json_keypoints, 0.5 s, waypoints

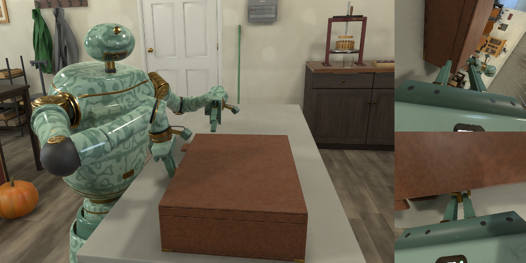R 435 -70 98, 7 23 -97, 43 -88 -17, 14. L 382 267 153, 39 -86 -34, 20 -29 94, 40. Base. Camera 1054 -826 546, -54 78 -31, 83 56 -4
{"right": {"points": [426.0, -97.0, 214.9, 427.6, -55.0, 101.2, 442.3, -84.8, 95.4]}, "left": {"points": [335.5, 370.2, 194.0, 387.7, 258.8, 181.1, 375.9, 276.1, 124.7]}, "base": [0.0, 0.0, 0.000]}

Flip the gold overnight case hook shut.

{"right": {"points": [435.0, -116.1, 217.3, 432.8, -67.3, 106.6, 446.0, -94.2, 98.9]}, "left": {"points": [335.8, 369.6, 193.8, 388.0, 258.2, 180.9, 375.7, 275.2, 124.5]}, "base": [0.0, 0.4, -0.001]}
